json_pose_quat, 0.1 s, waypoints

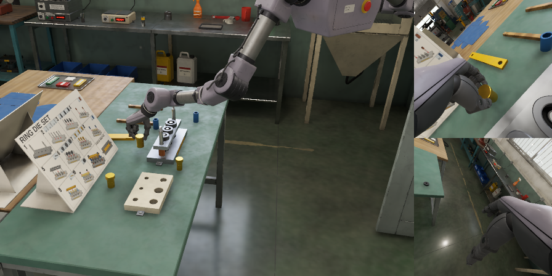R 449 -425 377, 0 0 -100, 100 0 0, 96, tips 15 -12 123, 26 105 124, 5 106 125, -16 106 122, -40 102 103. L 419 576 74, 0 0 -100, -87 -50 0, 30, tips 14 -23 124, 22 -68 125, 5 -68 125, -11 -40 61, -27 -38 55. Base. Camera -922 1201 869, 71 -51 -48, -58 -82 2
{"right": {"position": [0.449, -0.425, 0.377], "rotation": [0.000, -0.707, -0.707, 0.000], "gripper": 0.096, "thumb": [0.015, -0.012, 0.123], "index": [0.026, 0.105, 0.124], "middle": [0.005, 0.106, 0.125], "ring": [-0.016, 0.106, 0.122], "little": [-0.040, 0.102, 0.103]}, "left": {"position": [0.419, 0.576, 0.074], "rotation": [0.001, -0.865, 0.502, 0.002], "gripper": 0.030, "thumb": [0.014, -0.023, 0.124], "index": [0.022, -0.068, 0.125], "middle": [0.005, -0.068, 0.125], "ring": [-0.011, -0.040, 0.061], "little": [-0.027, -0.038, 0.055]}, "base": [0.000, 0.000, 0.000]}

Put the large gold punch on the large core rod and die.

{"right": {"position": [0.449, -0.424, 0.377]}, "left": {"position": [0.418, 0.494, 0.152], "rotation": [0.000, -0.825, 0.565, -0.001], "gripper": 0.015, "thumb": [0.018, -0.052, 0.115], "index": [0.021, -0.052, 0.121], "middle": [0.005, -0.055, 0.120], "ring": [-0.011, -0.041, 0.057], "little": [-0.027, -0.040, 0.051]}}
